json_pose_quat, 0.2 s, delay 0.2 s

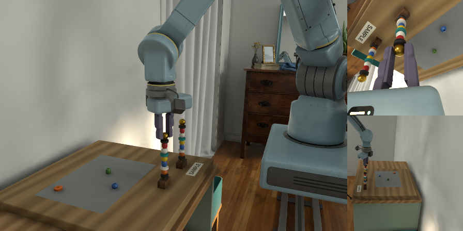R 406 290 923, -1 0 -100, 51 86 0, 16. Base. Camera 135 881 1144, 36 -89 -26, -92 -38 1
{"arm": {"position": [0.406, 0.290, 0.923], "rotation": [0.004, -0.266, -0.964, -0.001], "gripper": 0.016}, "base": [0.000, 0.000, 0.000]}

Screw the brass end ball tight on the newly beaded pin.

{"arm": {"position": [0.410, 0.284, 0.922], "rotation": [0.003, -0.659, -0.752, 0.001], "gripper": 0.007}}
